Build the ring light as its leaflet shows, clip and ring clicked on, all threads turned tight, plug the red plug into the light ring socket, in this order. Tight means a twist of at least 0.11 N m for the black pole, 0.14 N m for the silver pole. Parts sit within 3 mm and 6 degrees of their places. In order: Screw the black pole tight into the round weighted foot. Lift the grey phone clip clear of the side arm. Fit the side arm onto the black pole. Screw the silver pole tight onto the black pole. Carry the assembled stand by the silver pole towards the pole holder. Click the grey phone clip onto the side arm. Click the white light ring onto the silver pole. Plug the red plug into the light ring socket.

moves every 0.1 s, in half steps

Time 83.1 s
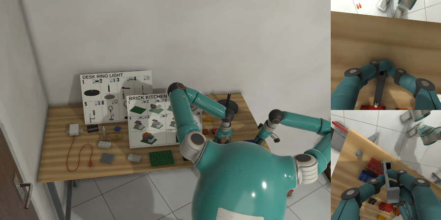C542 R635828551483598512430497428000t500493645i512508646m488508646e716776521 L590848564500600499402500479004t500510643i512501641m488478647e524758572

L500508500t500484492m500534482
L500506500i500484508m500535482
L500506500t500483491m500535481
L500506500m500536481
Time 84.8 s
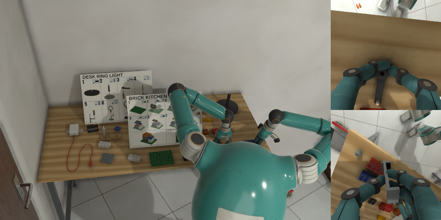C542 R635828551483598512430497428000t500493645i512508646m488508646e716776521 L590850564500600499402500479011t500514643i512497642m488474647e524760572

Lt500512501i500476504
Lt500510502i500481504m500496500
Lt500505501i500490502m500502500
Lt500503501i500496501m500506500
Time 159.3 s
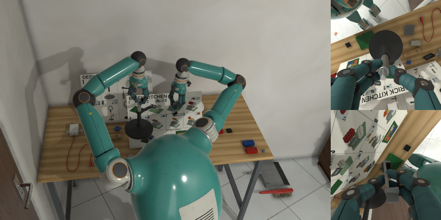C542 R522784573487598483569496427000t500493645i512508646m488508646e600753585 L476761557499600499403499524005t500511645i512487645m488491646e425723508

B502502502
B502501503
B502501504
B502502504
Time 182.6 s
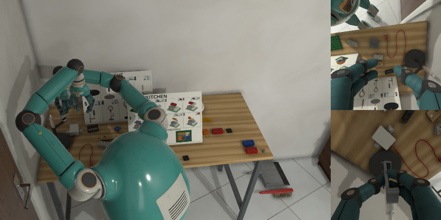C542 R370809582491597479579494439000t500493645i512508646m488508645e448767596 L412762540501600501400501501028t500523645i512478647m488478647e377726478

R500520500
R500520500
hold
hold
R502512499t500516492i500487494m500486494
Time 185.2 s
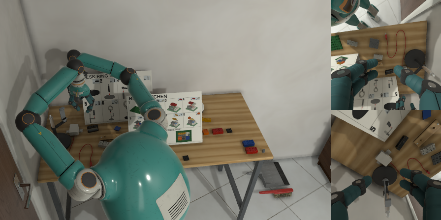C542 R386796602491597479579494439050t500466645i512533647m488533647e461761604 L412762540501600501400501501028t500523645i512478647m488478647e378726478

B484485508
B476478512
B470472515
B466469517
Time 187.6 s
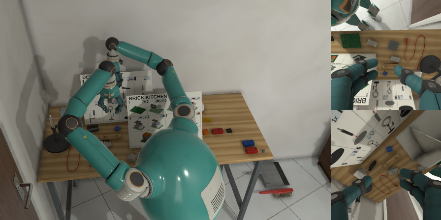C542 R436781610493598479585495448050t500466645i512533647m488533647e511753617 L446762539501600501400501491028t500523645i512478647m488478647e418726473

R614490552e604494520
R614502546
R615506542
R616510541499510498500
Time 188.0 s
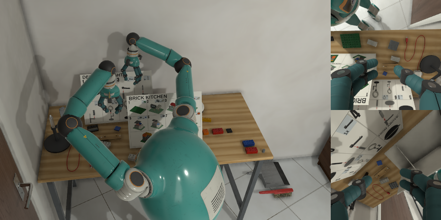C542 R465780622493598479585495448050t500466645i512533647m488533647e536753620 L446762539501600501400501491028t500523645i512478647m488478647e418726473

R616510539501520497500
R618512538503526497500
R618514538503530497500
R616520539504534499500
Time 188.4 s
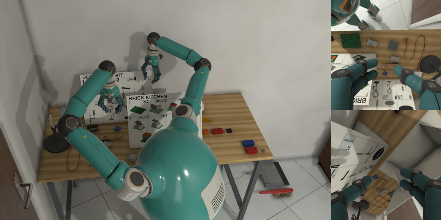C542 R491782631491598483574495433050t500466645i512533647m488533647e561748613 L446762539501600501400501491028t500523645i512478647m488478647e418726473

R612532540504538499500e595478442
R603554540504538499500
R591576536503538501500
R573594528503538501500
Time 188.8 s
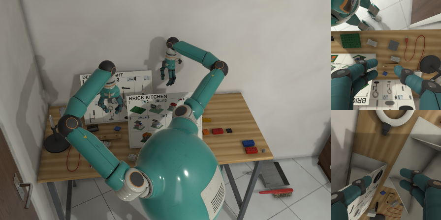C542 R513794639487598489551497414050t500466645i512533647m488533647e580744601 L446762539501600501400501491028t500523645i512478647m488478647e418726473

R555606522503538501500
R543614518503536501500
R535618514503532501500
R530618512503528501500
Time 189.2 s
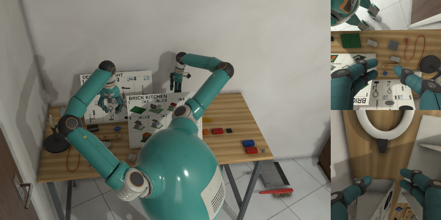C542 R524818644483598494527499404050t500466645i512533647m488533647e584742596 L446762539501600501400501491028t500523645i512478647m488478647e418726473

R528614511503524501500
R517586506
R505552502502504499500
R500524500
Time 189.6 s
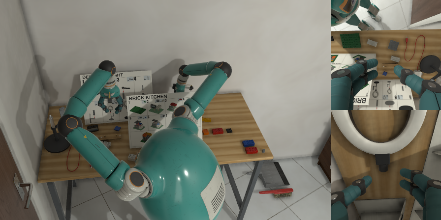C542 R528838645482598497516500401050t500466645i512533647m488533647e582744599 L446762539501600501400501491028t500523645i512478647m488478647e418726473

hold
R500500500
hold
R501500502t500504500i500495500m500496500
R511504506m500495500
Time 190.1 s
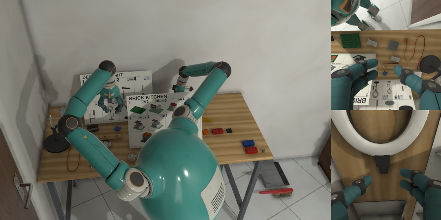C542 R528839645482598497515500401050t500466645i512533647m488533647e582744599 L446762539501600501400501491028t500523645i512478647m488478647e418726473

R521508511501500497500t500504500
R517514511t500508499i500493499m500493499
R506520504t500502500i500499500m500499500
R501528502
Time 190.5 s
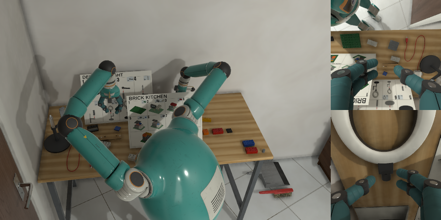C542 R531841647484599498515500401037t500472645i512527647m488527646e581744600 L446762539501600501400501491028t500523645i512478647m488478647e418726473

R500532500
R500530500i500501500
R500526500
R500518500
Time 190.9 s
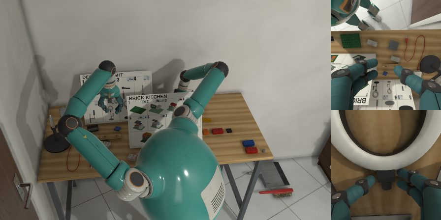C542 R531848647484599498515500401039t500472645i512528647m488528647e579746603 L446762539501600501400501491028t500523645i512478647m488478647e418726473

R500512500
hold
hold
Rt500503500i500496500m500496500
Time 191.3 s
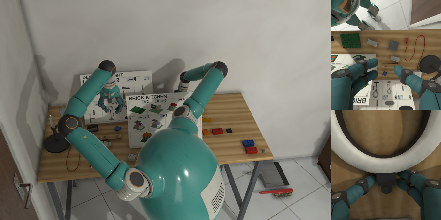C542 R531850647484599498515500401039t500472645i512528647m488528647e578746603 L446762539501600501400501491028t500523645i512478647m488478647e418726473

Rt500504500i500495500m500495500
Rt500504500i500495500m500495500
Rt500504500i500495500m500495500
Rt500504500i500498500m500495500
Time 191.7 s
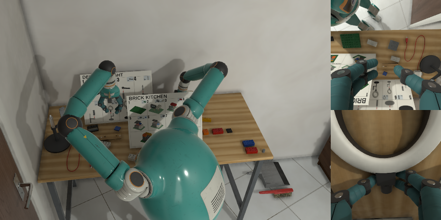C542 R531850647484599498515500401029t500476645i512523647m488522647e578746603 L446762539501600501400501491028t500523645i512478647m488478647e418726473

Rt500504500i500500499m500495500
Rt500499500m500495500
Rt500506498i500493498m500495498
Rt500520492i500482495m500485494
Rt500526488i500479493m500482492
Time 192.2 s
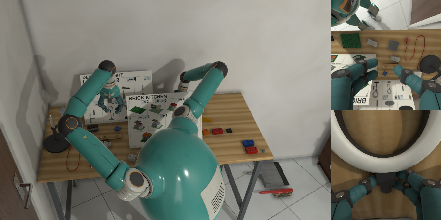C542 R531850647484599498515500401024t500478645i512522646m488518646e578746603 L446762539501600501400501491028t500523645i512478647m488478647e418726473

Rt500525489
Rt500525488i500479492m500483493
Rt500525489
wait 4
R500498500
R500494500
R500486500
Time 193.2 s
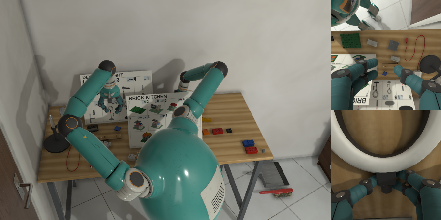C542 R531849647484599497515500401023t500479644i512522646m488517646e578746603 L446762539501600501400501491028t500523645i512478647m488478647e418726473

R500478500e513498491
R500474500t500523490i500480493m500485494e515498488
R502472499t500524489i500478492m500483494
R502482499t500528486i500476490m500481492
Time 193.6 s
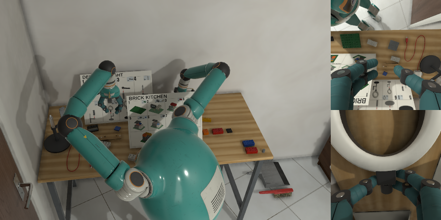C542 R531844647483599498515500401023t500479644i512522646m488517645e581746601 L446762539501600501400501491028t500523645i512478647m488478647e418726473

Rt500531484i500473488m500478491
Rt500532483i500472487m500477490
hold
R500494500 L502500499
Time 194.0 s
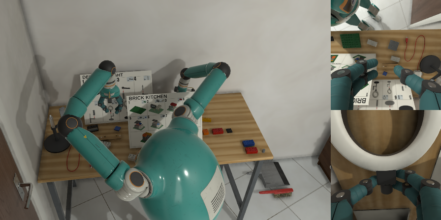C542 R531843647483599498515500401023t500479644i512522646m488517645e581745600 L446762539501600501400501491028t500523645i512478647m488478647e418726473

R497472499 L509500495
R492446497 L519500488
R481414490 L533498479
R471390486 L547498471
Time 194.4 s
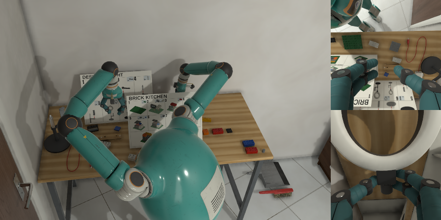C542 R529832646483599498515501401023t500479644i512522646m488517645e584743597 L450762537501600501400501490028t500523645i512478647m488478647e418725472

R466382485 L555500466e508480488
R466382483499502498500 L559500464
R466380483 L557498465
R464380484e494502507 L551500470
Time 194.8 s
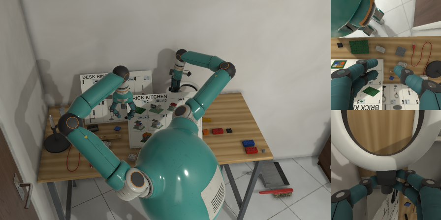C542 R521805643484599498514501401023t500480644i512522646m488517645e586740593 L463762529501600501400501490028t500523645i512478647m488478647e420721470

R462380485 L539500479
R459382483 L525500486
R445388478 L512500493
R427398472499498498500
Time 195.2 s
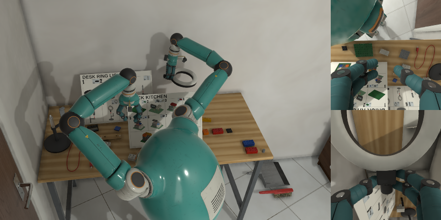C542 R513782639483599498514501401023t500480644i512522646m488517645e581741599 L469762526501600501400501491028t500523645i512478647m488478647e421720470

R412420465t500531484i500471486m500478491
R398442462502500499500
R389466457505496502500
R386484454508488505500
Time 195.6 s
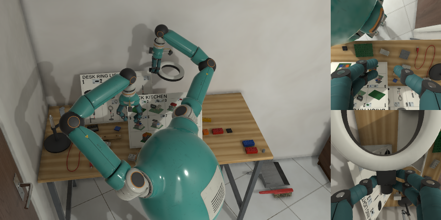C542 R490766630483599499516502401023t500479644i512522646m488517645e561747613 L469762526501600501400501491028t500523645i512478647m488478647e421720470

R387492451517474511500
R387496447525462516500e425516522
R389500444533456519500
R390504442539450519500
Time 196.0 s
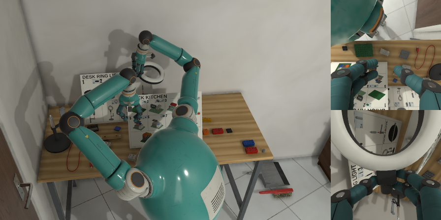C542 R465765619471595511539522411023t500479644i512522646m488517645e543752619 L469762526501600501400501491028t500523645i512478647m488478647e421720470

R390508442543448518500
R390510442549448515500
R392510441556448513500
R391510439562448510500
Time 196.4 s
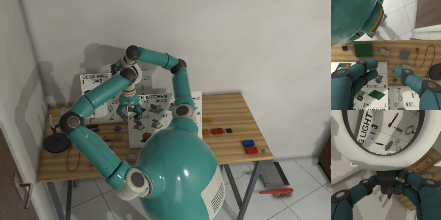C542 R440767606452583529564555446023t500480644i512522646m488517645e524756620 L469762526501600501400501491028t500523645i512478647m488478647e421720470

R391510439565450507500
R390510442569452506500e410508479
R390508444572458502500e412500472
R391506445575462499500
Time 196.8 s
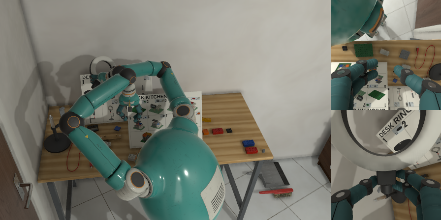C542 R418769595437564544571571497023t500480644i512522646m488517645e503757615 L469762526501600501400501491028t500523645i512478647m488478647e421720470

R389504444576468497500
R389504444577474494500
R389508446574480493500i500470485
R390516448573484494500
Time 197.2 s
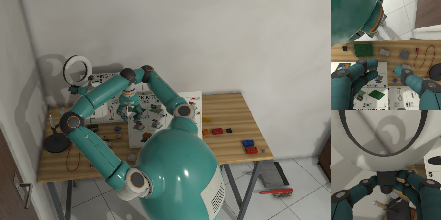C542 R390770581426534559567550555023t500480644i512522646m488517645e482757602 L469762526501600501400501491028t500523645i512478647m488478647e421720470

R391528450568488493500
R394538453563492491500e424498409
R400552457558498490500e427508400
R411560464549500494500e436524400 L499500498
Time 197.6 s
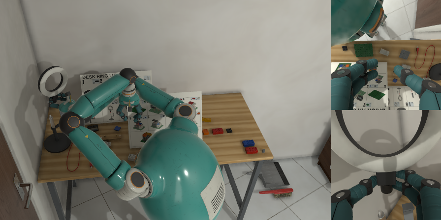C542 R367778570424509564565513575023t500479644i512522646m488517645e465758582 L469762526501600501400501491028t500523645i512478647m488478647e421720470

R445560480529500497500e461522432
R482542498e484512470
R501524508
R503510507
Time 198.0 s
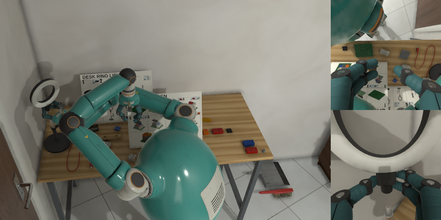C542 R360788566424502565565503576023t500479644i512522646m488517646e459762573 L469762526501600501400501491028t500523645i512478647m488478647e421720470

hold
Rm500479492
hold
hold
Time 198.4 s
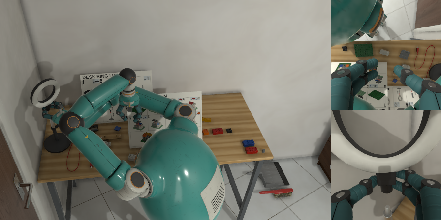C542 R360788567424502565565503576023t500479644i512522646m488517646e459762573 L469762526501600501400501491028t500523645i512478647m488478647e421720470

R501500502
R501500502
hold
hold
R501500497497500493500
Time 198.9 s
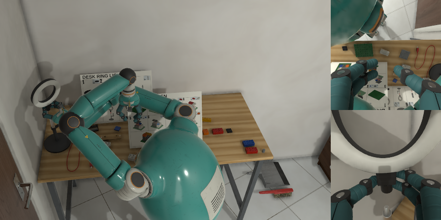C542 R360788567424502565565503576023t500479644i512522646m488517646e459762573 L469762526501600501400501491028t500523645i512478647m488478647e421720470

R504502494492500484500
R506508489490500478500e504476499
R506514489489500476500e504470494
R503514492492500486500e502482495
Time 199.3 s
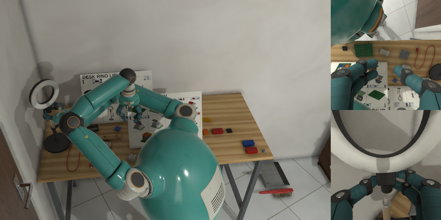C542 R361791565425518564565499576023t500479644i512522646m488517646e460757573 L469762526501600501400501491028t500523645i512478647m488478647e421720470

R501512497496500495500
R500512500
R500506500
hold
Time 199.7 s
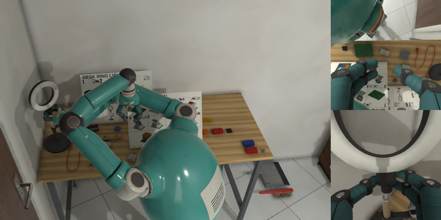C542 R361793565426521563565499576023t500479644i512522646m488517646e460757572 L469762526501600501400501491028t500523645i512478647m488478647e421720470

hold
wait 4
R499498498
hold
hold
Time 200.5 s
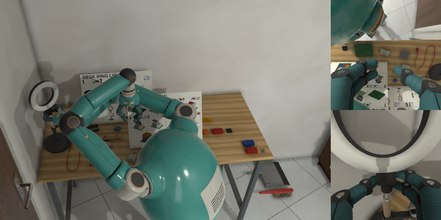C542 R361793565426521564565499576023t500479644i512522646m488517646e460757572 L469762526501600501400501491028t500523645i512478647m488478647e421720470

hold
R502502499501500502500
R502506499503500503500
R502508499503498503500
R500508500
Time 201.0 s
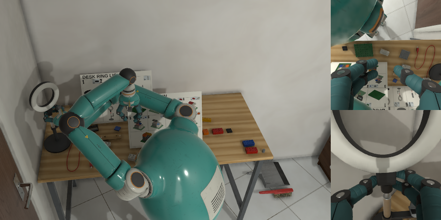C542 R361794564425518563564498577023t500479644i512522646m488517646e460758572 L469762526501600501400501491028t500523645i512478647m488478647e421720470

R501508502
R500508500
R500510500
R500510500t500530485i500470485
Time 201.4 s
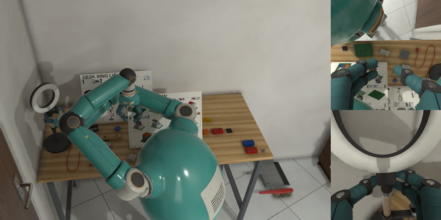C542 R361796565425518563564499577023t500479644i512522646m488517646e459759572 L469762526501600501400501491028t500523645i512478647m488478647e421720470

R500510500
R500508500
R500508500
R500510500
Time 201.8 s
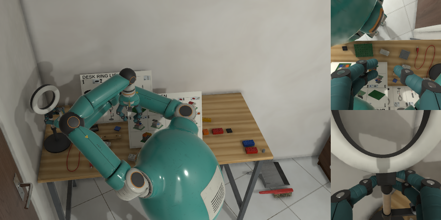C542 R361798565425518563564498577023t500479644i512521646m488517646e459761572 L469762526501600501400501491028t500523645i512478647m488478647e421720470

R502510499
R502510499
hold
R500500500500500500500
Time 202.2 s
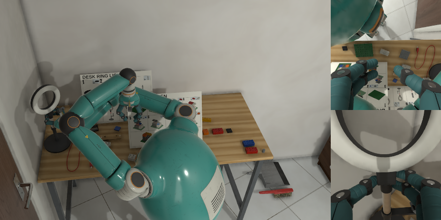C542 R361799565425518563564499577023t500479644i512522646m488517646e459762572 L469762526501600501400501491028t500523645i512478647m488478647e421720470

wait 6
R501502497
R501506497
R499510498
R499514498
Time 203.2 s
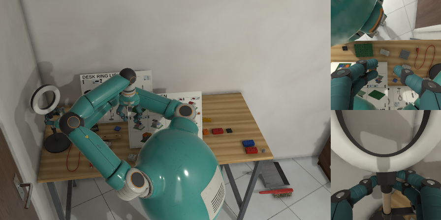C542 R361800565425517563564499577023t500479644i512522646m488517646e459762572 L469762526501600501400501491028t500523645i512478647m488478647e421720470

R501518497
R502522499
R499526498499500496500
R499530498
